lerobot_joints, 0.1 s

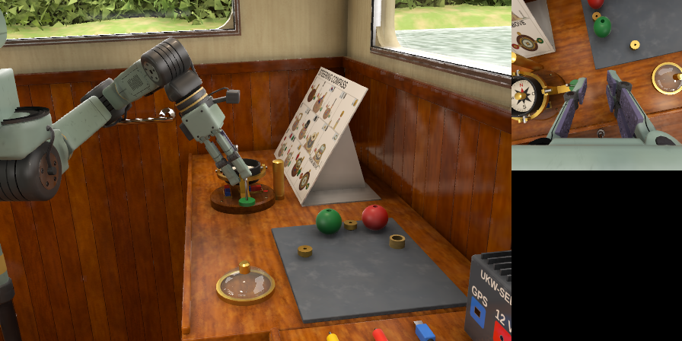R joints -70 96 58 137 87 89 -49, 625 -24 961, 49 -13 -86, -34 -94 -4, 33. Torso joints 580. Base. Camera 437 -937 1266, 22 92 -32, 97 -25 -4
{"j1.pos": -70.1, "j2.pos": 95.9, "j3.pos": 57.8, "j4.pos": 136.9, "j5.pos": 86.6, "j6.pos": 89.3, "j7.pos": -48.6, "grip.pos": 28, "t1.pos": 579.7, "forward.pos": 0.0, "left.pos": 0.0, "turn_left.pos": 0.0}

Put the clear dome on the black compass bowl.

{"j1.pos": -62.7, "j2.pos": 100.3, "j3.pos": 59.4, "j4.pos": 139.0, "j5.pos": 87.4, "j6.pos": 88.2, "j7.pos": -59.4, "grip.pos": 28, "t1.pos": 579.8, "forward.pos": 0.0, "left.pos": 0.0, "turn_left.pos": 0.0}
